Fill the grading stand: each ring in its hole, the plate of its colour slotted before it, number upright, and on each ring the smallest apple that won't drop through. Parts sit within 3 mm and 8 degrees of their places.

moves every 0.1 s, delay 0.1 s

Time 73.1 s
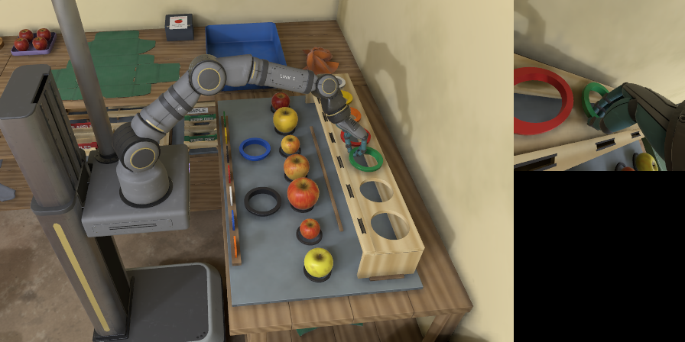C545 R571721495502600498583497444006t513529604i518548605m504547605e470659497

hold
hold
hold
R500500499t500508498i499495499m500495498
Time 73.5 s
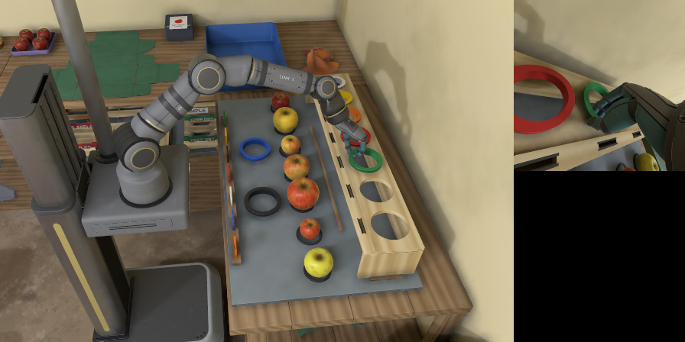C545 R570722495503600497583496444006t513529604i518548605m504547605e470659498

R500501499t500502499i500499499m500499499
Rt500499500i500501500m500501500
Rt500499500i500502500m500501500
R500500499t500498500i500502500m500502500
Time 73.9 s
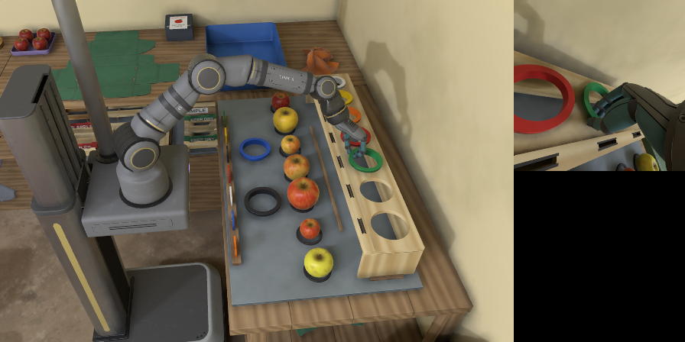C545 R570722495503600497583496444008t513528604i518549605m504548606e470659498

R499497500t500497500i500502500m500502500
R494488502t500492500i500506500m500508499
R486479506500498500500t499486500i500511500m500512499
R473479512500497500500t499491500m500510500
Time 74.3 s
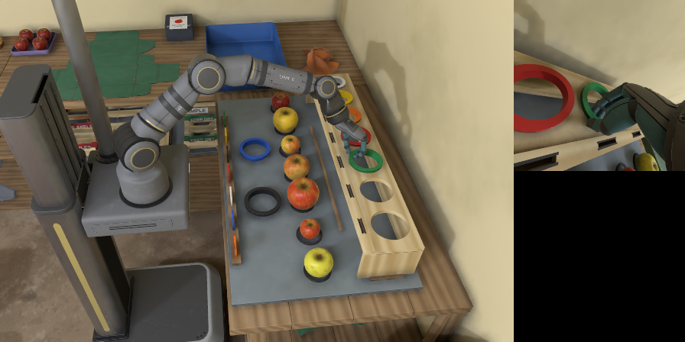C545 R570722495503600497583496444014t513525604i518552606m504552606e470658498

R460486518500496501500t499496500
R448497524501495501500
R441506527501494501500
R437512528501492501500
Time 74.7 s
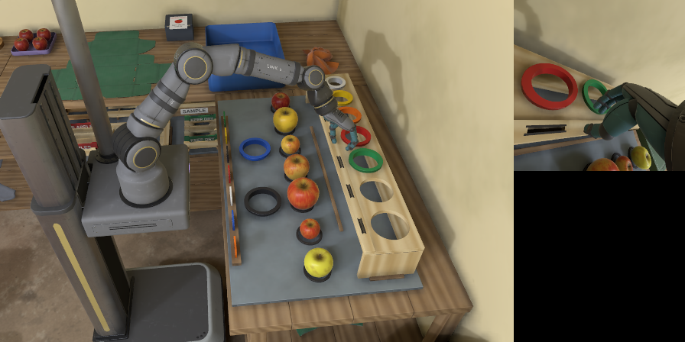C545 R560717500503600497585496447032t513517604i518561606m504561605e461650498

R435516529501492501500
R434518529500491502500
R433520529500491502500
R434521529500491502500
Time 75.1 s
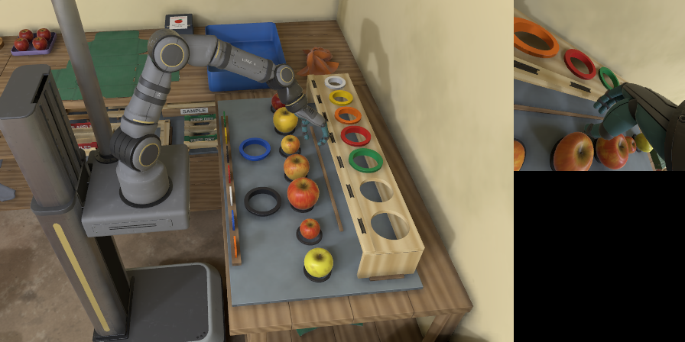C545 R541721509503600498589497454031t512517604i518561606m504561605e447642498

R434523529501491502500
R435524529501491502500
R435525529501491502500
R435526529501492501500
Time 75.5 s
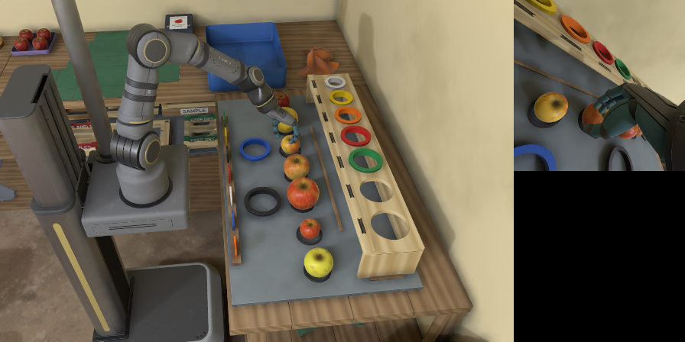C545 R520728518502600499593498463031t512517604i518561606m504561605e437637495

R436527529501492501500
R439529527500493501500
R444529525500493501500
R457529519
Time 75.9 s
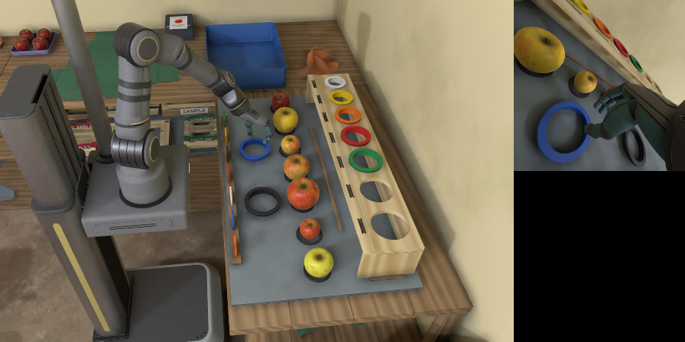C545 R501736527501600500596499471031t512517604i518561606m504561606e431636493

R471527512501497501500
R485520506
hold
hold
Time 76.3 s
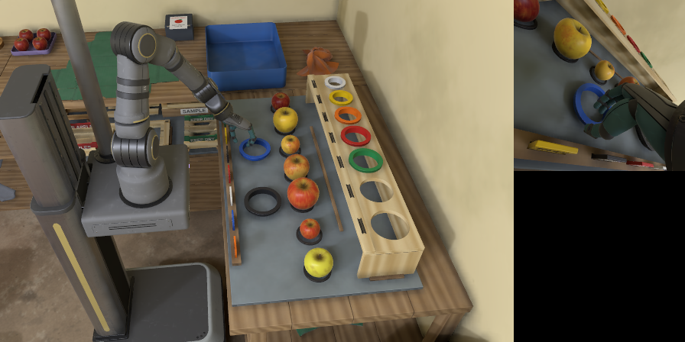C545 R489744532500600500597500475031t512517604i518561606m504561605e429637498

hold
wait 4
R502499499
hold
hold
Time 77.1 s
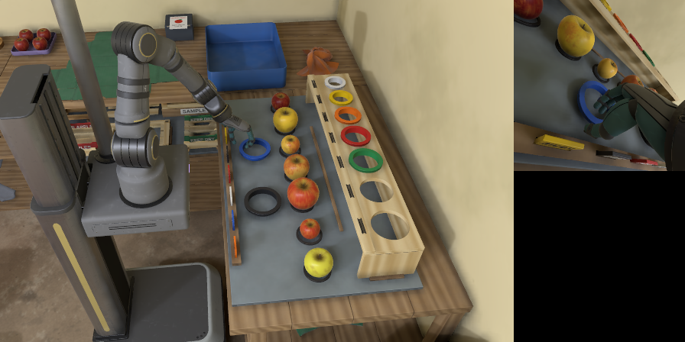C545 R489745532500600500597500475031t512517604i518561606m504561606e429638499

hold
hold
R500506500t500505500i500494500m500495500
R500512500
R500512500t500505500i500494500m500494500
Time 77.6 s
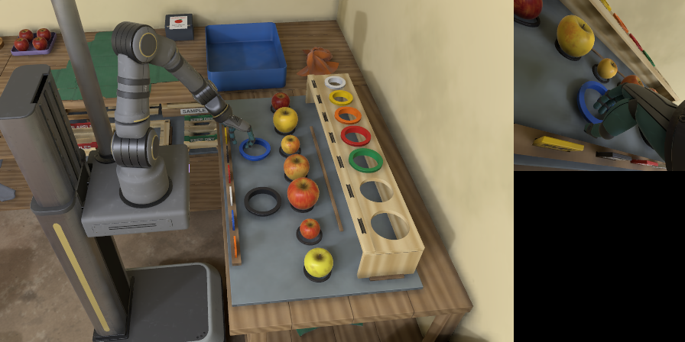C545 R489745532500600500597500475030t512518604i518561606m504561606e429638499

R501508499t500504500i500494500m500494500
Rt500504500i500494500m500494500
Rt500504500i500494500m500494500
Rt500504500i500494500m500494500
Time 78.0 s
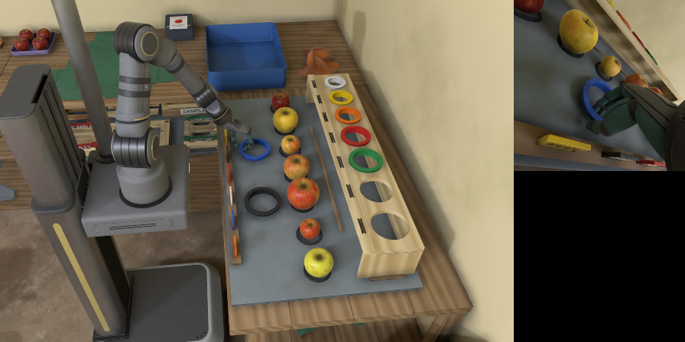C545 R489749532500600500597500475015t513524604i518552606m504552606e429639502

Rt500504500i500494500m500494500
Rt500505500i500493500m500494500
Rt500502499i499497499m500499499
Rt501507498i499496498m500499498
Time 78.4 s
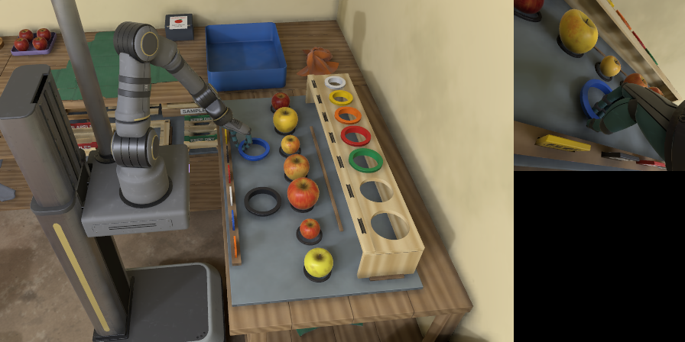C545 R489749532500600500597500475008t513526605i518547607m504547606e429639502

Rt501511496i499494496m500498497
Rt501513496
Rt501514496i500493496m500496499
Rm500495499
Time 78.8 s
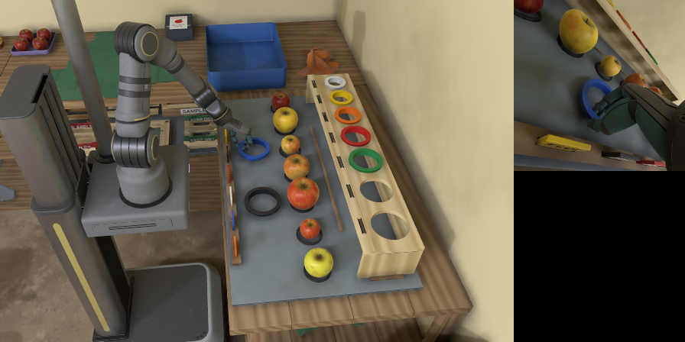C545 R489749532500600500597500475007t513527604i518546606m504547605e429639502

Ri499491497
R501497499
R504484497500501500500
R509470493500502500500
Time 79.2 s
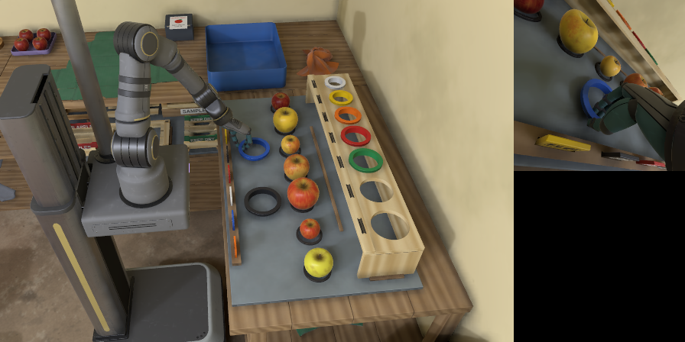C545 R489748532500600500597500475007t513528604i518546606m504547605e429639502

R520457484500505500500
R532452475500506500500
R543453467500508500500
R550457462500509500500
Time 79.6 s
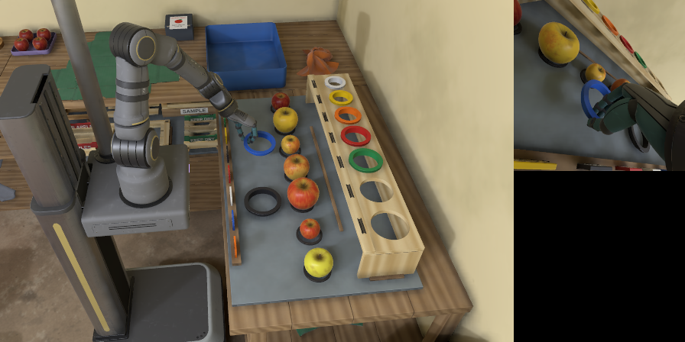C545 R495736528500600500596500471007t513528604i518546606m504547606e430635493

R554463458499510500500
R557467456499510500500
R558470455499511499500
R559473454500511499500
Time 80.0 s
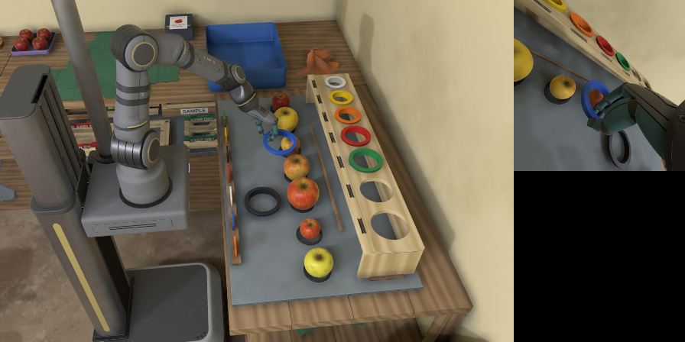C545 R511725516500600500592500461007t513528604i518546606m504547606e432634486

R559475454500511499500
R560478453500511499500
R561480453499511499500
R561482453499512499500e535516519
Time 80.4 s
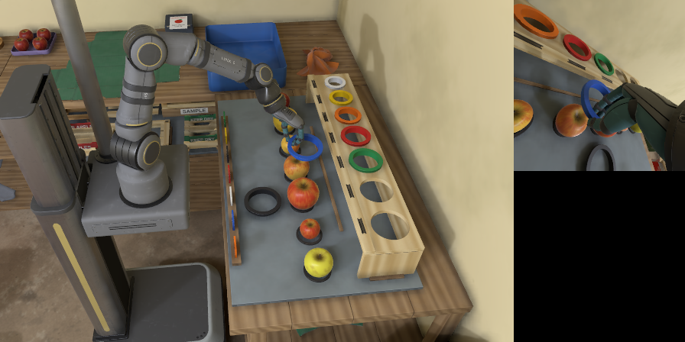C545 R529717502500600500587500450007t513528604i518546606m504547606e437636489

R561484453499511499500e540520516
R561485453500511499500
R561488454500510499500
R560490454500509499500
